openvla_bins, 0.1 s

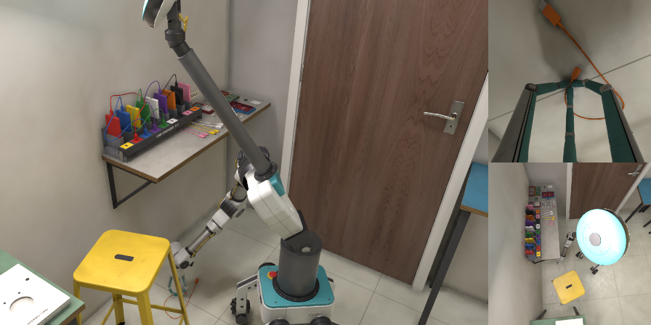R -342 681 2171, -4 85 52, 7 52 -85, 4, tips 0 -7 201, 7 5 201, -7 5 201. Base. Camera 1737, 4 -85 -52

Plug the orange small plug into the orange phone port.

129 126 126 128 128 128 0 128 128 128 128 128 128 128 128 128 128 128 128
